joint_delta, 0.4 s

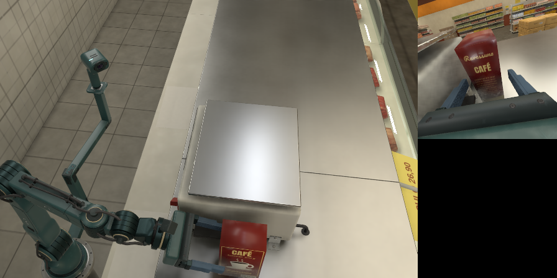R joints 18 -2 98 -19 10 -2, 530 -80 84, 96 2 -27, 2 -100 0, 88. Camera 548 -428 857, -9 65 -75, 99 13 0

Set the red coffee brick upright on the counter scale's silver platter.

R473564442529486500500
